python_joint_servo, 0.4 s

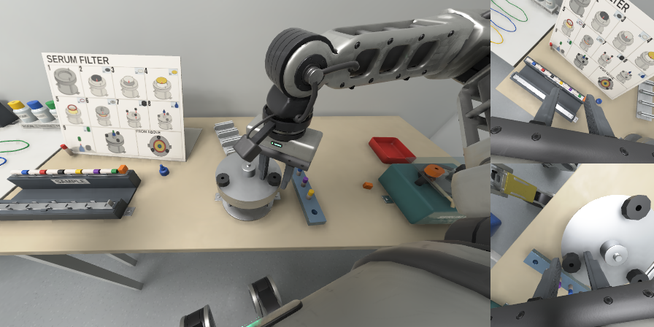R joints 113 53 -98 136 -74 87 -46, 293 -165 119, 0 0 -100, 79 61 0, 37. L joints 116 55 -76 110 -93 99 -123, 460 240 315, 57 2 -82, 5 -100 1, 40. Torso joints 309. Base. Head -22 46. Camera 115 -30 383, 65 -26 -72, -37 -93 0
right.servo_j([1.968, 0.919, -1.715, 2.372, -1.285, 1.523, -0.804])
right.gripper.move(0.037)
left.servo_j([2.032, 0.964, -1.329, 1.925, -1.622, 1.728, -2.150])
left.gripper.move(0.040)
torso.move(0.309)
base.move(0.000, 0.000, 0.000)
head.move(-0.379, 0.801)

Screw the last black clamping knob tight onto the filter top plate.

right.servo_j([1.955, 0.920, -1.701, 2.372, -1.290, 1.531, -1.036])
right.gripper.move(0.004)
left.servo_j([2.031, 0.965, -1.330, 1.925, -1.623, 1.727, -2.150])
head.move(-0.376, 0.800)
